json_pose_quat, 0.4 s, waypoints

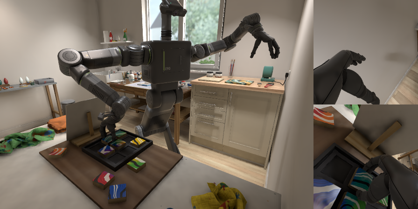R 119 -435 44, 0 0 -100, -91 -41 0, 52, tips 15 14 124, 24 80 125, 6 80 125, -10 43 56, -22 41 51. L 361 397 431, 1 0 -100, -100 0 -1, 96, tips 15 12 123, 21 -106 124, 4 -106 125, -13 -107 122, -28 -104 102. Base. Camera 898 -575 470, -83 46 -31, 49 87 -2
{"right": {"position": [0.119, -0.435, 0.044], "rotation": [0.000, 0.840, -0.542, 0.001], "gripper": 0.052, "thumb": [0.015, 0.014, 0.124], "index": [0.024, 0.080, 0.125], "middle": [0.006, 0.080, 0.125], "ring": [-0.010, 0.043, 0.056], "little": [-0.022, 0.041, 0.051]}, "left": {"position": [0.361, 0.397, 0.431], "rotation": [0.003, -0.707, 0.707, -0.003], "gripper": 0.096, "thumb": [0.015, 0.012, 0.123], "index": [0.021, -0.106, 0.124], "middle": [0.004, -0.106, 0.125], "ring": [-0.013, -0.107, 0.122], "little": [-0.028, -0.104, 0.102]}, "base": [0.000, 0.000, 0.000]}

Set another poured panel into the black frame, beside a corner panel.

{"right": {"position": [0.119, -0.435, 0.042], "rotation": [-0.001, 0.840, -0.542, 0.004], "thumb": [0.015, 0.012, 0.124], "index": [0.024, 0.081, 0.125], "middle": [0.006, 0.081, 0.125], "ring": [-0.010, 0.042, 0.057], "little": [-0.021, 0.040, 0.053]}, "left": {"position": [0.361, 0.397, 0.430], "rotation": [-0.001, -0.707, 0.707, 0.000]}, "base": [0.000, 0.000, 0.001]}
